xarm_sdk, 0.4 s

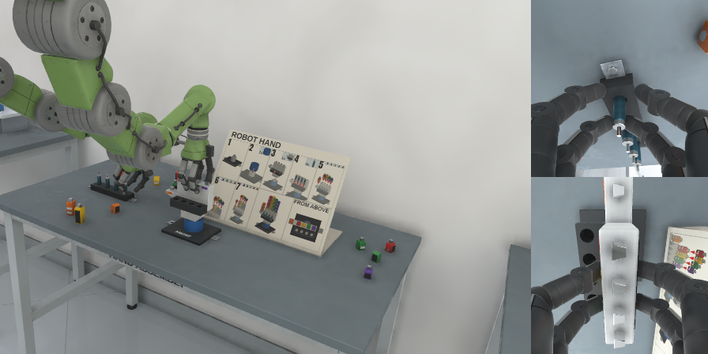R 582 -96 907, 1 0 -100, 100 7 1, 23, tips 19 -18 145, 18 20 145, -18 20 145, -18 -19 145. L 612 209 810, 8 36 -93, -98 22 0, 26, tips 18 21 147, 18 -21 147, -18 -12 148, -18 12 148. Base. Camera -448 -895 1442, 82 45 -35, 51 -86 9
right.set_servo_cartesian([581.9, -96.4, 906.6, 179.6, -0.2, 93.8])
right.set_gripper_position(153)
right.move_thumb(18.8, -18.3, 144.9)
right.move_index(18.4, 20.4, 145.3)
right.move_middle(-18.4, 19.6, 145.2)
right.move_ring(-18.4, -19.2, 144.7)
left.set_servo_cartesian([611.6, 209.2, 809.6, 180.0, 21.8, -102.4])
left.set_gripper_position(175)
left.move_thumb(18.4, 21.1, 146.7)
left.move_index(18.4, -20.8, 146.7)
left.move_middle(-18.4, -12.0, 147.6)
left.move_ring(-18.4, 12.3, 147.5)
base.move(0.0, 0.0, 0.0)

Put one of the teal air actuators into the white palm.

right.set_servo_cartesian([580.7, -96.9, 907.6, 179.7, -0.2, 93.9])
right.set_gripper_position(158)
right.move_thumb(18.9, -19.8, 145.0)
right.move_index(18.4, 21.7, 145.5)
right.move_middle(-18.4, 21.0, 145.4)
right.move_ring(-18.4, -20.5, 145.0)
left.set_servo_cartesian([610.5, 209.1, 809.7, 180.1, 21.8, -102.4])
left.set_gripper_position(179)
left.move_index(18.4, -20.7, 146.8)
left.move_middle(-18.4, 3.2, 141.7)
left.move_ring(-18.4, -3.2, 141.6)
base.move(0.1, 0.1, 0.0)
